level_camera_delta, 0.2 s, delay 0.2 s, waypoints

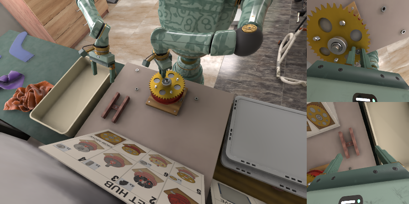R -296 569 476, -22 90 -38, -86 0 50, 99. L -9 607 505, 0 100 0, -42 0 91, 16. Base. Camera 755, -8 87 49, 100 9 0

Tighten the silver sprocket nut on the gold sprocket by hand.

R500500499500498500500 L502502500500607499484 B500500500
